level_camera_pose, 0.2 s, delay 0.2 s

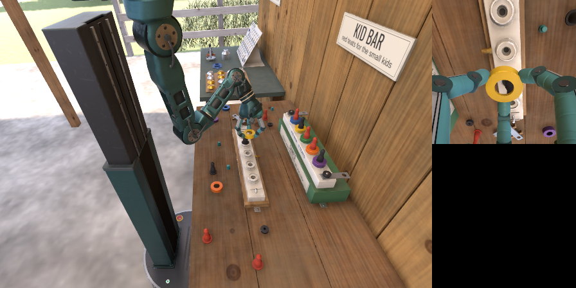R 113 589 776, 1 100 -1, -83 1 56, 42, tips 0 -29 151, 26 15 151, -25 14 151. Base. Camera 747, -3 64 77, 100 5 0
R528647444501600499417501556042t500500500i500500500m500500500 B500500500

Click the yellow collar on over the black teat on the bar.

R526648457500600500415500552027t500539477i454473462m544474463
